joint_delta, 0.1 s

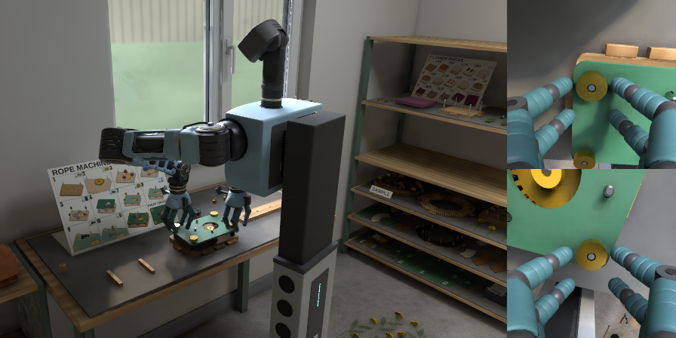R joints 64 32 -110 132 -129 83 11, 221 -65 76, 0 0 -100, 11 -99 0, 35, tips 19 -26 131, 19 26 131, -19 26 131, -19 -26 131. L joints 86 29 -118 111 -106 63 -10, 365 84 76, 0 0 -100, -12 -99 0, 36, tips 19 26 131, 19 -26 131, -19 -25 131, -19 25 131. Torso joints 764. Base. Camera -686 1075 820, 56 -76 -34, -79 -61 4

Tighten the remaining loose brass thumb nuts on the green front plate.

R574499442507526447186501t500500500i500500500m500499500r500501499 L478491528487496521838500t500500500i500500500m500500500r500500500 T499 B500500500
